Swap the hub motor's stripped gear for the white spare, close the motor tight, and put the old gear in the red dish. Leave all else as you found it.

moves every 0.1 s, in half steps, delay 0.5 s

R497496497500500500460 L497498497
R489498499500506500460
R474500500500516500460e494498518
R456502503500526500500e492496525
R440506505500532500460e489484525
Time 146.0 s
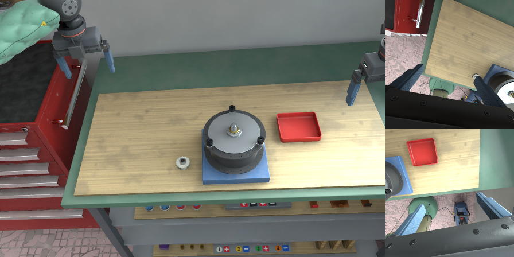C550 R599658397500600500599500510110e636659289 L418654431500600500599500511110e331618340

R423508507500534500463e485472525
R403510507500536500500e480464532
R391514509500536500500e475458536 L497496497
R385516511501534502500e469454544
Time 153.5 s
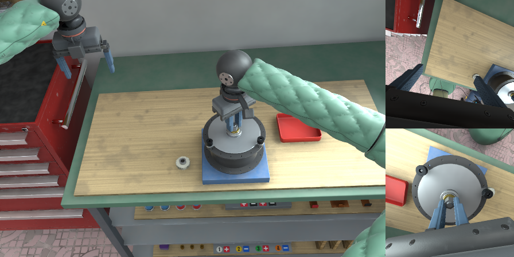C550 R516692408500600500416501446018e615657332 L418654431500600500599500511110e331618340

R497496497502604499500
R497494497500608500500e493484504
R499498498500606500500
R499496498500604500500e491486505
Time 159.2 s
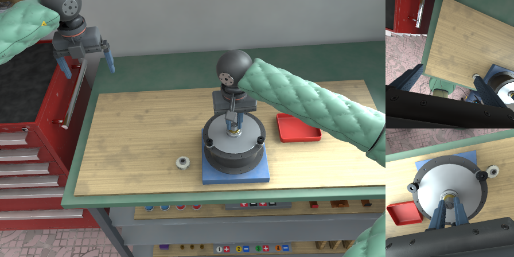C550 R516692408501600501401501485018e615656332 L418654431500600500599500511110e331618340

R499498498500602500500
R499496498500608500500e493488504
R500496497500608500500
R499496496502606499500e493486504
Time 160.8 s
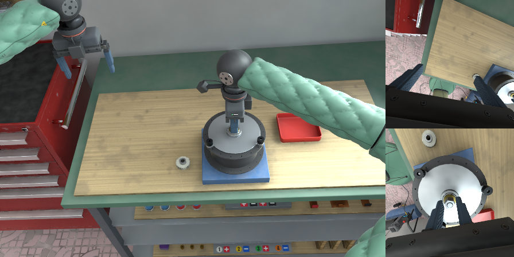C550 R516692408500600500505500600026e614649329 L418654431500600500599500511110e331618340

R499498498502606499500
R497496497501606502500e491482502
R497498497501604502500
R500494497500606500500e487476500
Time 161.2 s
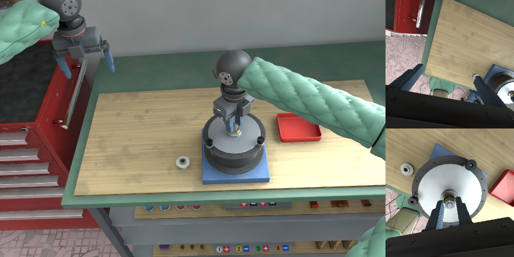C550 R516692408501600500575500566026e613646328 L418654431500600500599500511110e331618340

R499496498500608500500
R497496497502608499500
R497498497502606499500e487480503
R497496497500598500474
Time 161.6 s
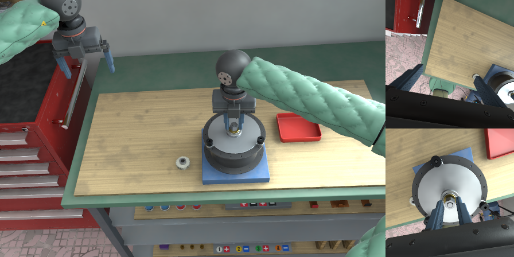C550 R516692408500600500598500482026e613642327 L418654431500600500599500511110e331618340

R497496497500560500500
R499496498
hold
R500496497500500500500
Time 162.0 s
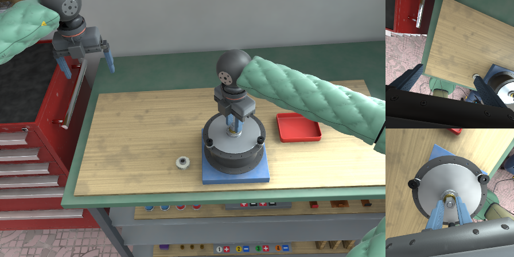C550 R516691408500600500563500422026e612637325 L418654431500600500599500511110e331618340

hold
hold
hold
hold
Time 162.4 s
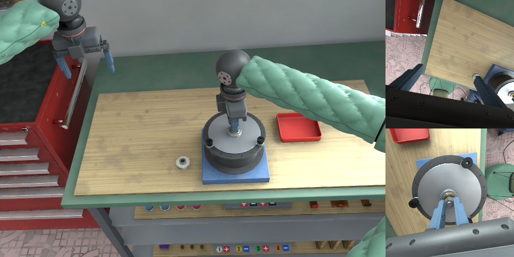C550 R516691408501600500510500401018e611635324 L418654431500600500599500511110e331618340

R500496497500456500500e495504512
R500496497500410500500
R500496497500396500500e500522518
R499496498500394500500
R499496498500392500500e498522520
R499496498500396500500
R499496498500392500500e497520518
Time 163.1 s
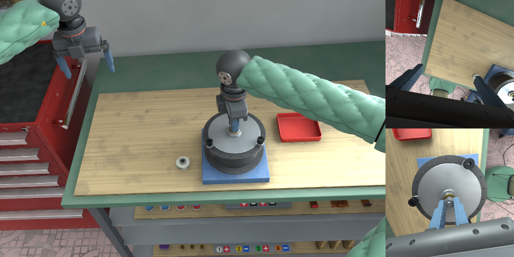C550 R516691408500600500524500403018e611635324 L418654431500600500599500511110e331618340

R499496498500394500500
R499496498500394500500e497522518
R499496498499394498500
R497496497499396498500e496516517
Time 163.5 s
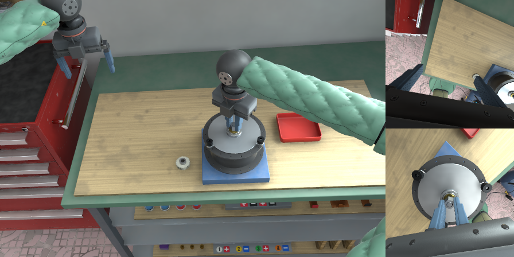C550 R516691408500600500586500448018e612640326 L418654431500600500599500511110e331618340

R496496498500394500500
R496496498500394500500e496516517
R496496498500392500500
R496496498500394500500e494514515
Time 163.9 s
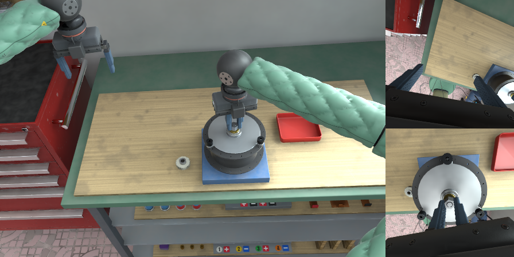C550 R516691407500600500596500527018e613644327 L418654431500600500599500511110e331618340

R496496498500394500500
R496496495500394500500e494516515
R496496495499394498500
R496496495499394498500e494512515
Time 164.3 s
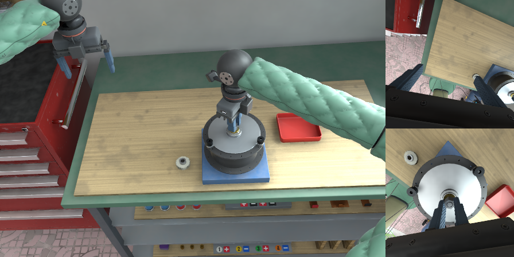C550 R516691408500600500547500588018e614648329 L419654431500600500599500511110e331618340

R496496495500394500500
R496496495498394501500e494516515
R496496495497396500500
R496496495499396498500e496514514
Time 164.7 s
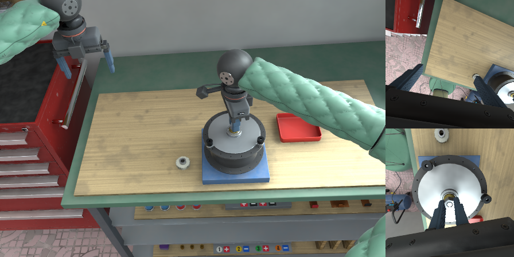C550 R516691408500600500470500595018e614651330 L418654431500600500599500511110e331618340

R496496495499392498500
R498496494499394498500e494516515
R498496494499402498510
R498496494499438498508
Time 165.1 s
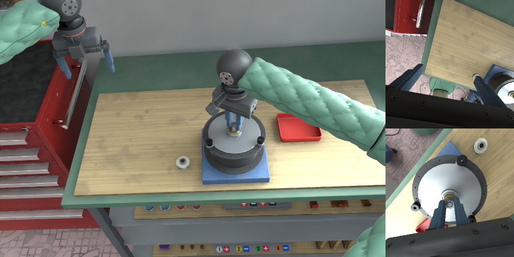C550 R516691408500600500415500552018e615654331 L418654431500600500599500511110e331618340

R499496496499486498500
R497498497500542500500e492492506
R497498497500584500500
R499496498500602500500e493486504
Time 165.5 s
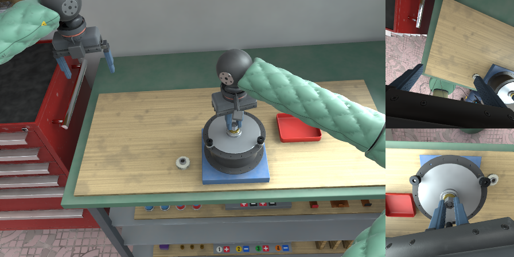C550 R516691408500600501403501475018e615657332 L418654431500600500599500511110e331618340

R499498498500606500500
R497496497500608500500e494486502
R497496497500606500500
R499494498502604499500e494486502
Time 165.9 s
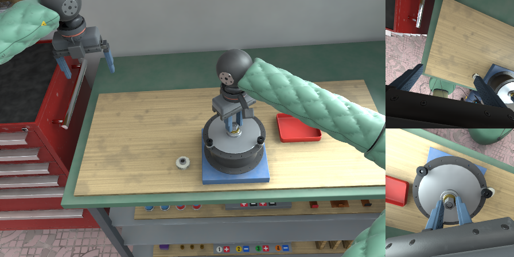C550 R516691408501600500415501447026e615658333 L418654431500600500599500511110e331618340

R499496498502606499500
R497496497500606500500e493488504
R497498497500606500500
R499496498502606499500e493486504
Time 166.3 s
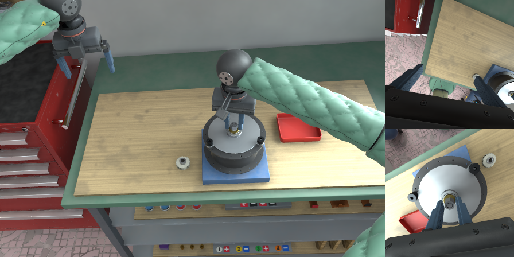C550 R516691408500600500405500531026e615655332 L418654431500600500599500511110e331618340

R499496498502606499500
R497494497500606500500e493486504
R497498497500606500500
R497496497500608500500e491482502
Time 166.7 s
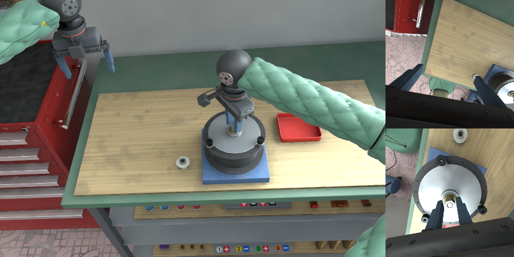C550 R516691408500600500447500585026e614652330 L418654431500600500599500511110e331618340

R497498497500606500500
R497496497502606499500e491482502
R499496498502606499500
R499496498500606500500e491482502
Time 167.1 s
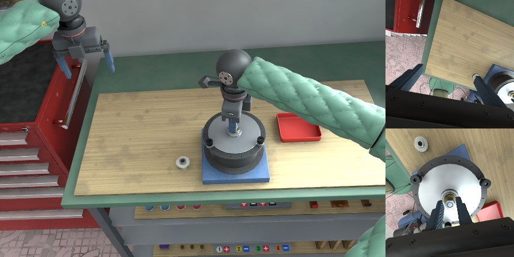C550 R516691408501600500524500597026e614649329 L418654431500600500599500511110e331618340

R499496498501604502500
R497496497502606499500e490480500
R497496497502608499500
R497496497500606500500e488480502
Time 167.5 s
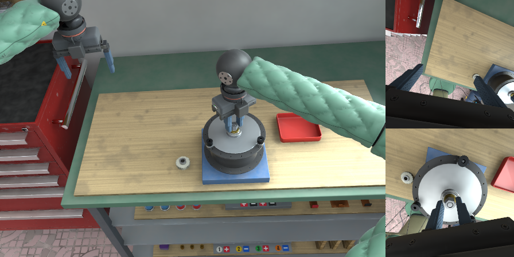C550 R516691408500600500587500550026e613645328 L418654431500600500599500511110e331618340

R499496498501604502500
R499496498502604499500e487478503
R499496496500598500474
R497496497500562500500
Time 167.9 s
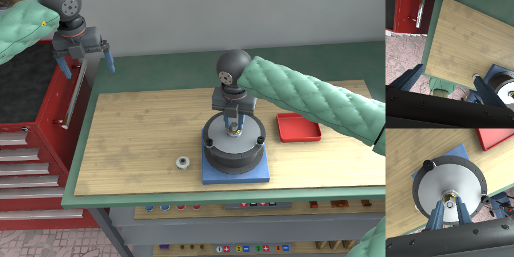C550 R516691408501600500593499463026e612640326 L418654431500600500599500511110e331618340

R499496498500514500500
R497496497500460500500e495506512
R497496497500418500500
R497496497500400500500e500522518
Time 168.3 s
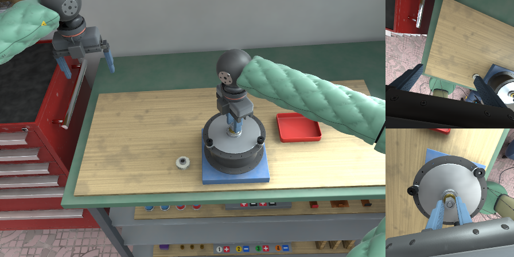C550 R516691408501600500538500407026e611636325 L418654431500600500599500511110e331618340

R497496497500394500500
R497496497500394500500e498520517
R497496497500396500500
R497496497500398500500e497520518
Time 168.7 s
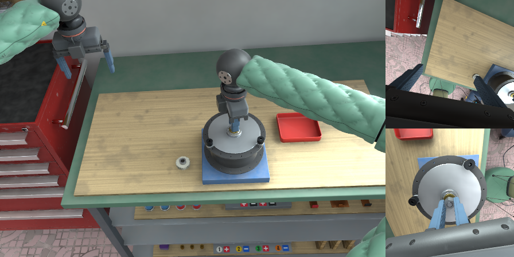C550 R516691408500600500525500403018e611635324 L418654431500600500599500511110e331618340

R497496497499396498500
R497496497500396500500e497520518
R497496497500396500500
R497496497499398498500e496516517
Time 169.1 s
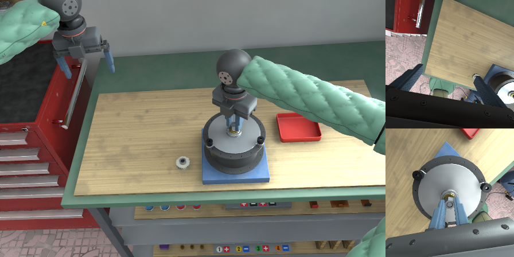C550 R516691408500600500586500449018e612640326 L418654431500600500599500511110e331618340

R497496497499398498500
R497496497500396500500e496516517
R497496497500394500500
R497496497499398498500e494516518
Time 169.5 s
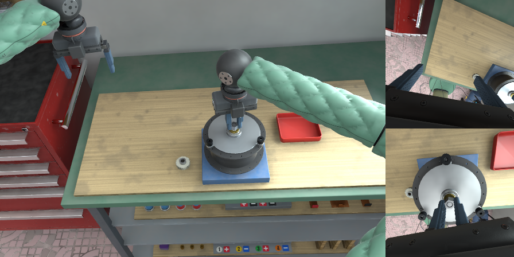C550 R516691408500600500599499515018e613644327 L418654431500600500599500511110e331618340

R497496497499396498500
R497496497500398500500e494516515
R497494497500394500500
R497494497500398500500e494514515
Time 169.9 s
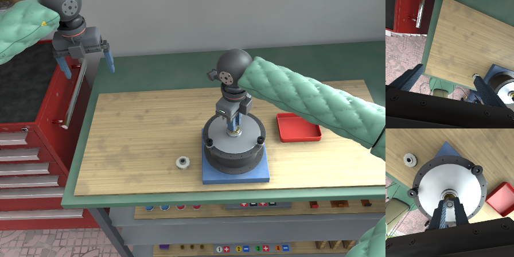C550 R516691408500600500560500580018e614648329 L418654431500600500599500511110e331618340

R496492495498398501500
R497492497499396498500e494514515
R497496497500404500500e493512514
R497496497500440500500
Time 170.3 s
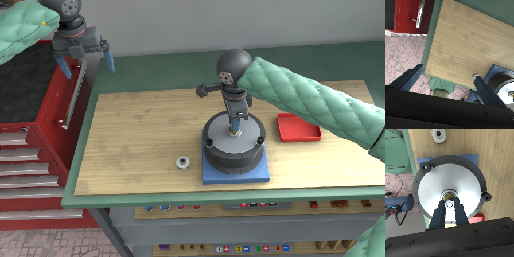C550 R516691408500600500475500597018e614651330 L418654431500600500599500511110e331618340

R497496497500480500500
hold
hold
R497492497
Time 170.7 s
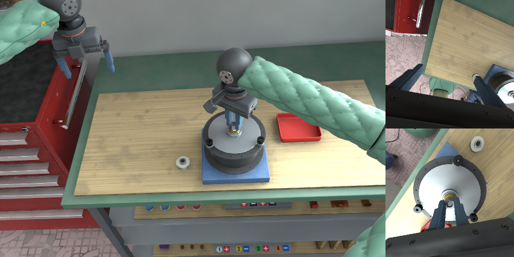C550 R516690408501600500414501551018e614654331 L418654431500600500599500511110e331618340

R497486497500504500500
R497478497500520500500
R500470500500542500500
R509464514500560500500e488482507
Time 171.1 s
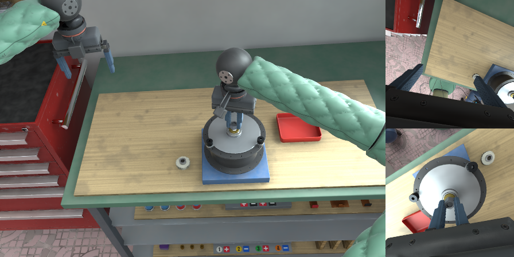C550 R516690408501600500403501526018e614655332 L418654431500600500599500511110e331618340

R518466532500570500500e486478509
R532478554502576499500e484488516
R545496574502578499500e482494520
R554514588500576500500e482504525
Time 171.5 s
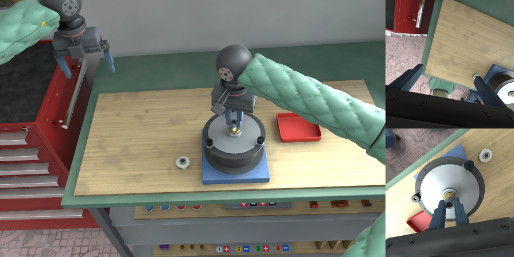C550 R516687408501600500407501537018e614654332 L418654431500600500599500511110e331618340

R559526597502576499500e479506531
R556540594502574499500e475510536
R555552592502576499500e474512537
R550566583502576499500e475520539
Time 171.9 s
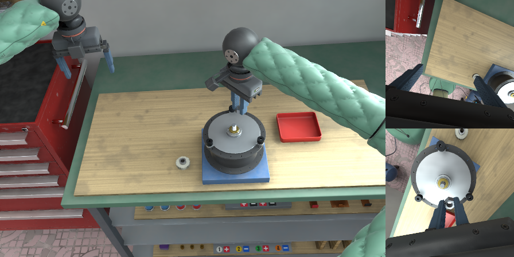C550 R521682417501600500439501579018e612650332 L418654431500600500599500511110e331618340

R547578576503578497500e475526542
R538588562503578497500e478528536
R527590545503578500500e483530532
R515582524503576500500e488528526
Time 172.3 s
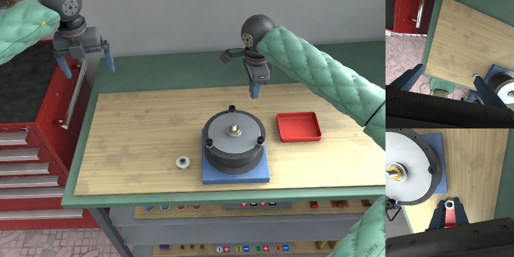C550 R534690438500600499493501600018e609650337 L418654431500600500599500511110e331618340

R509572511502578499500e488526523
R501556502502578499500e488518517
R499538498500574500500e487512519
R497526497501566502500e488508517
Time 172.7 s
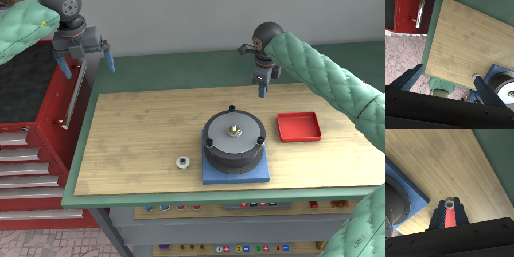C550 R543705453501600499543500590018e606654342 L418654431500600500599500511110e331618340

R497520497500552500500
R499512498500530500500
R499504498500510500515
hold
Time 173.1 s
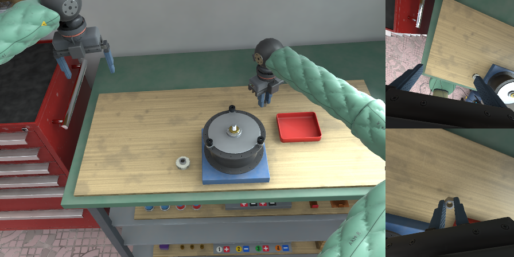C550 R546723457501600500589499545018e605659344 L418654431500600500599500511110e331618340

hold
hold
hold
hold
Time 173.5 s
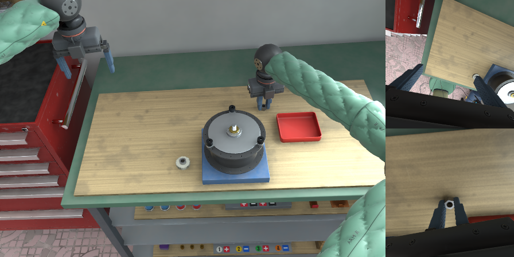C550 R546727457500600500599500515018e605659345 L418654431500600500599500511110e331618340

R497488497
R497480497502502499500
R499470498502514499500
R497462497500526500497
R496444495500536500500e484480508
R492428491500544500500e484472506
